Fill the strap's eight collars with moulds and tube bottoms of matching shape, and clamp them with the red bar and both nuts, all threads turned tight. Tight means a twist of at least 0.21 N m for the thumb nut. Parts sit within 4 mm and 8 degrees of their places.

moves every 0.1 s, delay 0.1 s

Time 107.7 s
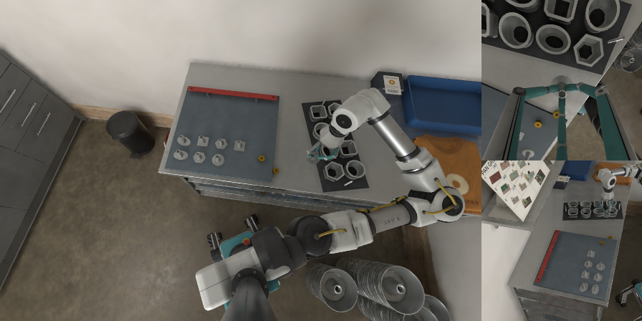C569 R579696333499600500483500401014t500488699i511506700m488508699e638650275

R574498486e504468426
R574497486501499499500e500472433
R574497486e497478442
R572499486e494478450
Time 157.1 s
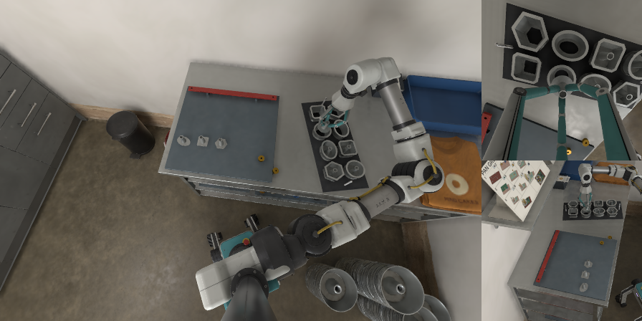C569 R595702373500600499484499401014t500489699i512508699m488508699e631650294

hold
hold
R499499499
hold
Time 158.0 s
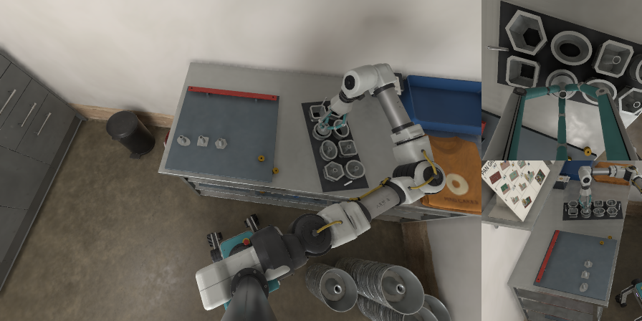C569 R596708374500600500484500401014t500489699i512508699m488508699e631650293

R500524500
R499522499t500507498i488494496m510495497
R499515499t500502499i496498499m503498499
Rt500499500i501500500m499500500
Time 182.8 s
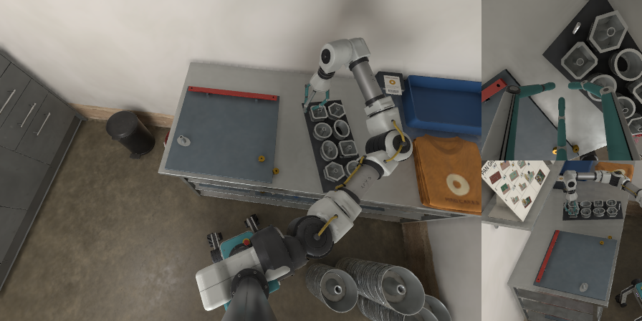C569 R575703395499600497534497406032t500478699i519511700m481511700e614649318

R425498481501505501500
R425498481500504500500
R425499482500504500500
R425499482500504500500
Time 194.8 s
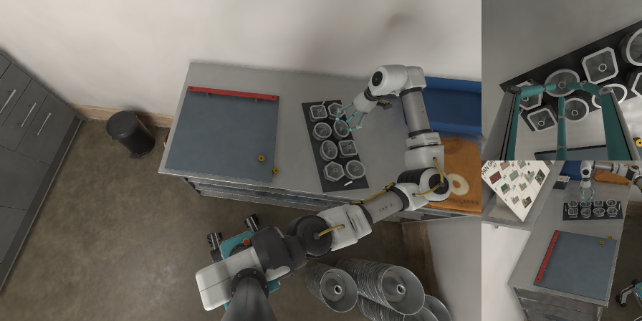C569 R618706376499600501428500430029t500479699i518510700m482510700e633650289

R485492507
R490496504m495503500
hold
Ri501500500
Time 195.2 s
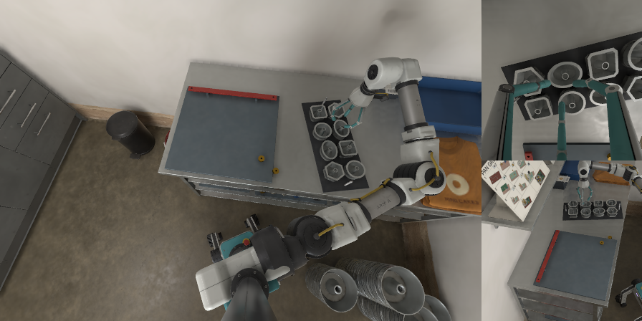C569 R614703379500600500439500421054t500466699i529517700m471517700e631650293

hold
hold
B502501503
B506503513
B513508528
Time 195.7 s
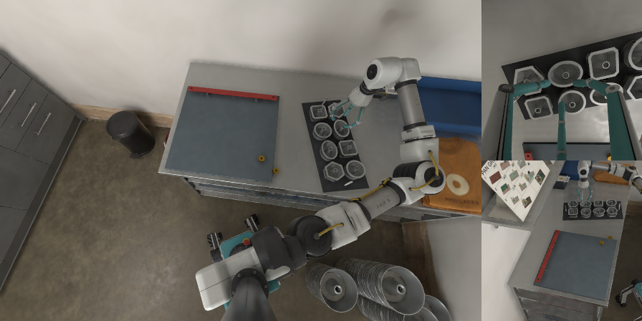C569 R613703379500600500439500421055t500466699i529517700m471517700e631650294

B519512543
B525517556
B529520566
B532522573
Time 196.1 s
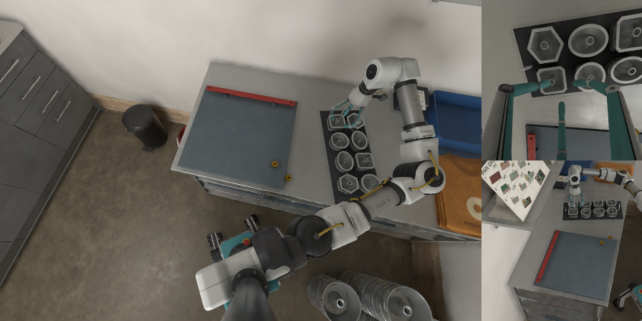C569 R612703379499600500439500421055t500466699i529517700m471517700e629650293

B533522576
B534522576
B532521573
B529519566
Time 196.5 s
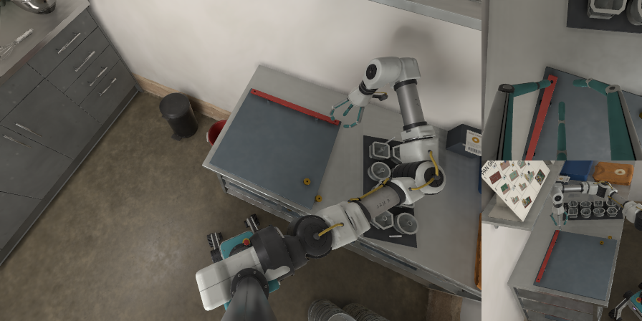C569 R612703379500600500439500421055t500466699i529517700m471517700e630650293

B525516557
B520512544
B513508530
B506504515
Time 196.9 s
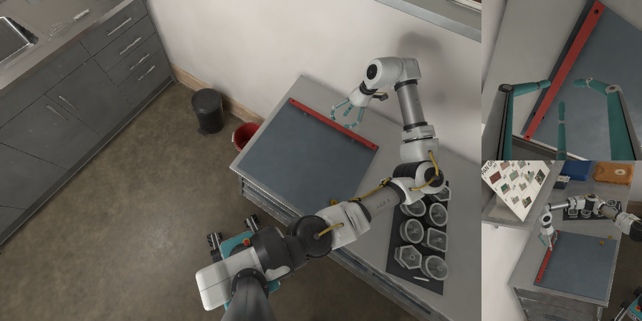C569 R614703379500600500439500421055t500466699i529517700m471517700e632650293

hold
hold
hold
hold
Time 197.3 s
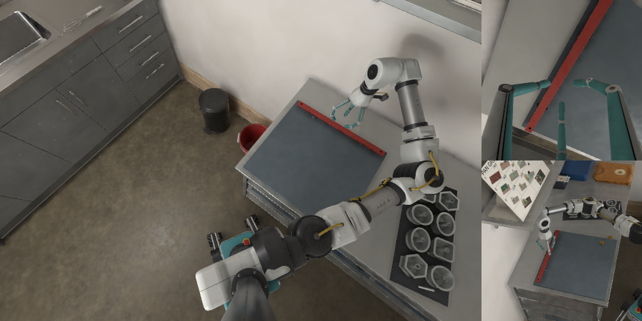C569 R614703379500600500439500421055t500466699i529517700m471517700e632650293

hold
hold
hold
hold
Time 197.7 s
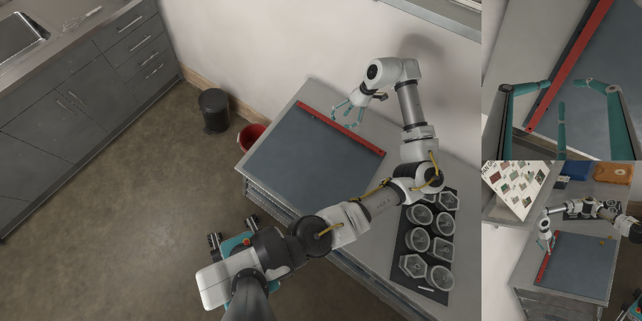C569 R613703379500600500439500421055t500466699i529517700m471517700e631650293

R501510497
R504521496
R506532495
R507536495500501500500
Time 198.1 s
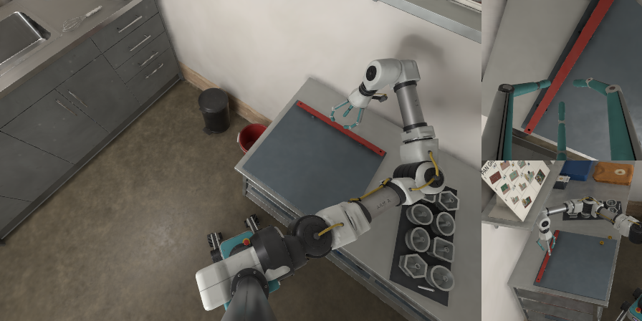C569 R614705379500600500439500421055t500466699i529517700m471517700e632650292

R505534496
R503529496
R501519497
R500510498
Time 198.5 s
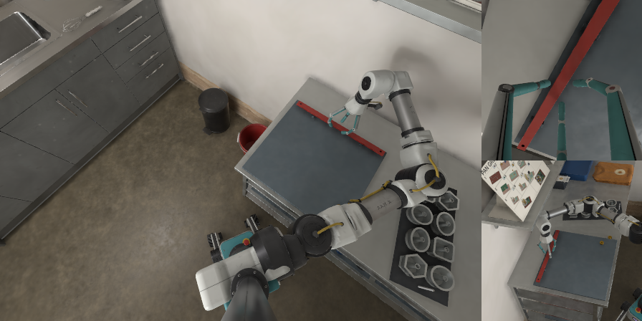C569 R616716378500600500439499421055t500466699i529517700m471517700e633651290

hold
Rt500502500i497498500m503498500
Rt500508500i492496500m508496500
Rt500512500i489494500m511494500
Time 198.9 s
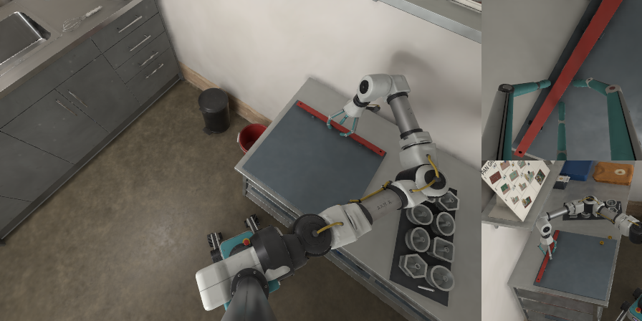C569 R616719378500600500439500421054t500466699i529517700m471517700e633651290

Rt500512500i490494500m510494500
Rt500502500i496498499m503498499
Rt500504498i494496497m506496497
Rt500505497i493495496m507494496
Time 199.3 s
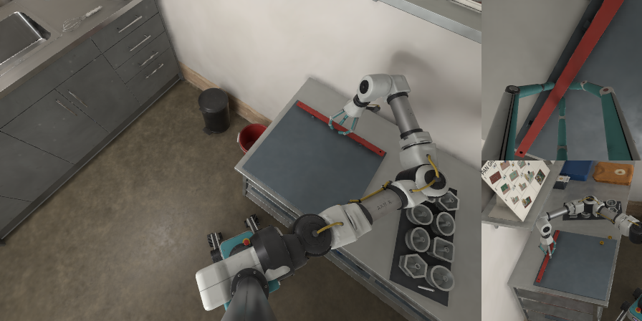C569 R616719378500600500439500421033t500475700i519512700m481512700e633651290

Rt500510497i492493497m509493497
Ri495494499m506494499
Rt500510498m504494499
Rt500509498i497494499
Rm502493498
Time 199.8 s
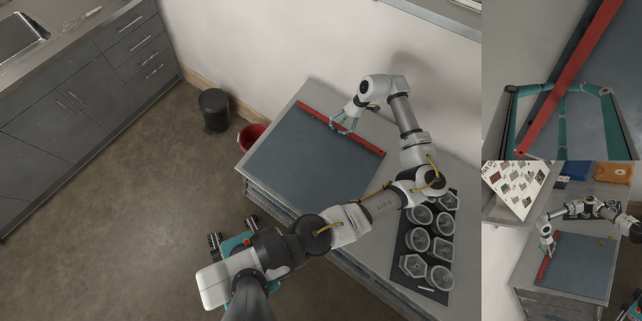C569 R616719378500600500439500421027t500476699i515510698m485510698e633651290

hold
R499496498i498493499m502493499
R499488498
R499478498
R499468499501502500500i493495497m506495497
R499462498501504499500
R497463498500510499500
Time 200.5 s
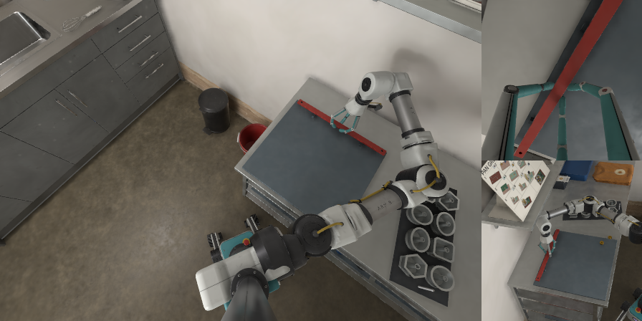C569 R616715378500600500438500421027t500476699i515510699m486510698e633650289

R494466496500515500500i497494498m504494498
R491470494500520500500
R487473492500521500500
R484477489500522500500i498494499m502493499
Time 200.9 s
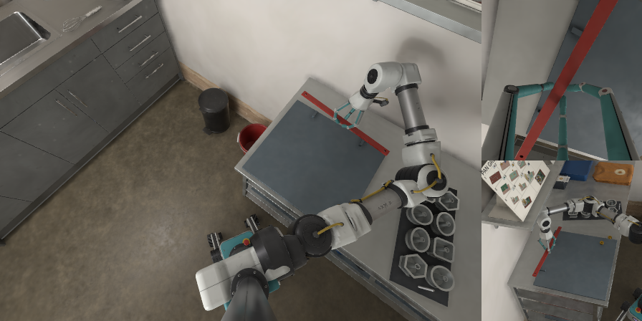C569 R615705377500600500428500430025t500476699i513510698m487510698e632650290

R480482488500522500500
R477487486500522500500
R476491485500522500500
R475494485500523500500
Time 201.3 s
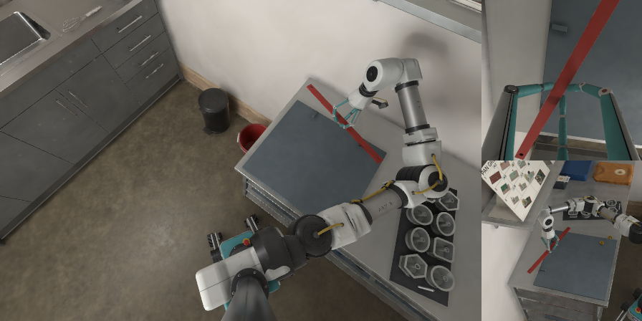C569 R609699374500600500414500449025t500475699i513510698m487510698e632649290

R475496484499523500500
R475497485499523500500
R475497484499521500500
R475498485500518500500
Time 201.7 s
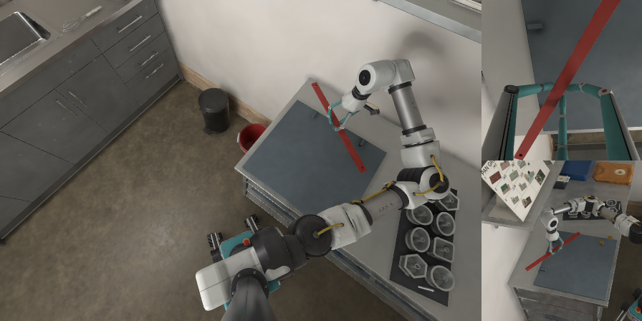C569 R602698370500600500404500471025t500475699i513510698m487510698e633649289

R477498486500513501500i499494499m502492498
R483498489500508501500
hold
hold
